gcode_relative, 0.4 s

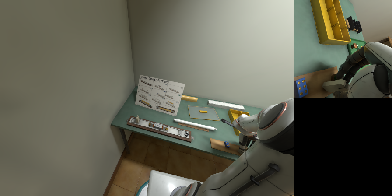R 424 -396 70, -28 -19 -94, 56 -83 0, 27, tips 21 42 177, 33 90 178, 9 91 178, -14 57 94, -30 55 84. Base. Camera 23 172 752, 73 15 -67, 20 -98 0

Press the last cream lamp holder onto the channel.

G91 G1 X-0.4 Y-0.2 Z-4.2 A0.0 B0.0 C0.0 S25.1
M100 (thumb) -0.1 2.7 0.4
M100 (index) 0.0 -2.5 0.0
M100 (middle) 0.0 -2.5 0.0
